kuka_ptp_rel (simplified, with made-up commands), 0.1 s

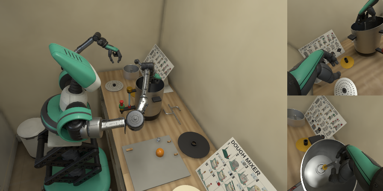R joints 109 15 -62 82 75 -89 34, 570 57 258, -12 5 -99, 85 52 -8, 21, tips 16 21 106, 17 71 107, 6 43 69, -10 40 60, -21 40 54. L joints 138 107 -81 122 108 -84 17, 396 375 284, 8 -25 -96, -98 14 -12, 25, tips 15 -27 124, 23 -66 126, 6 -67 125, -10 -40 66, -21 -39 60. Torso joints 144. Base. Camera 166 -917 1034, 27 72 -64, 95 -30 6

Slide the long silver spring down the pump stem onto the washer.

R: PTP_REL {A1 0.77, A2 -0.19, A3 0.52, A4 -0.96, A5 0.43, A6 -0.67, A7 -0.60}
R: GRIP(22.6)
R: SET_middle({middle_x 0.0, middle_y -0.1, middle_z 1.5})
R: SET_ring({ring_x 0.0, ring_y 1.6, ring_z -0.5})
